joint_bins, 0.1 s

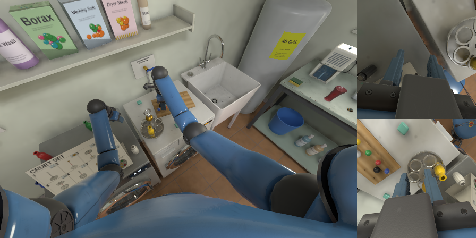R joints -25 47 64 0 -111 123, 625 35 287, 0 0 -100, -99 15 0, 30. L joints 16 21 92 6 -96 -26, 602 336 205, 31 -3 -95, -20 -98 -4, 46. Torso joints 839. Base. Camera 102 -7 903, 56 -5 -83, -8 -100 0

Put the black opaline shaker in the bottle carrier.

128 128 128 128 128 128 83 140 133 117 135 125 98 124 128 128 128 128
